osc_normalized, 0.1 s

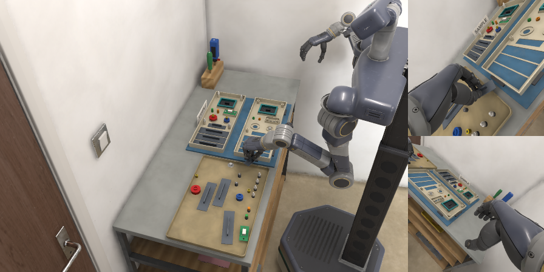R 353 -386 231, 11 22 -97, 84 50 21, 66, tips 14 6 125, 21 87 126, 4 87 125, -12 88 122, -28 89 109. L 375 220 88, 10 -1 -100, -98 17 -10, 0, tips 15 -40 124, 23 -54 125, 6 -55 124, -10 -42 57, -22 -41 51. Base. Camera -84 1281 1228, 41 -63 -66, -86 -51 -5

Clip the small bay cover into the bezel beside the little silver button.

[0.000, 0.000, 0.000, 0.000, 0.000, 0.000, -0.38, 0.000, 0.000, 0.000, 0.000, 0.000, 0.000, 0.000, 0.000, 0.000, 0.000, 0.000, 0.000, 0.000, 0.000, 0.000, 0.025, -0.079, 0.010, 0.006, -0.001, -0.101, 1.00, 0.000, 0.000, 0.000, 0.000, 0.000, 0.000, 0.000, 0.000, 0.000, 0.000, 0.000, 0.000, 0.000, 0.000, 0.000, 0.000, 0.000, 0.000]
